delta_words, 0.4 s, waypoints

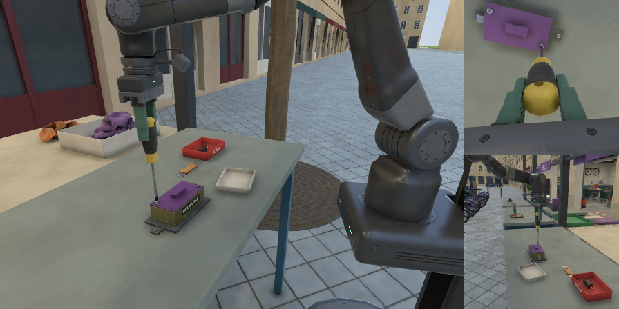R -180 177 555, -1 100 0, -13 0 -99, 32. Base. Camera 404, 0 38 93, 100 0 0

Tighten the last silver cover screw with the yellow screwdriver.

R right 1 down 2 away 1 cw 53 tipleft 1 close 32 B500500500
